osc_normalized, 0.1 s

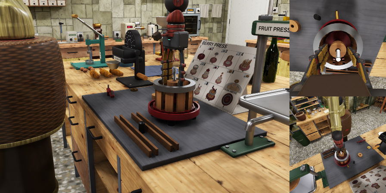R 525 -316 988, 0 0 -100, 0 -100 0, 64. Base. Camera -98 -1048 1234, 53 79 -31, 83 -56 0

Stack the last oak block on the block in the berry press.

[-0.001, 0.001, 0.031, 0.000, 0.000, 0.000, 0.02, 0.000, 0.000, 0.000]
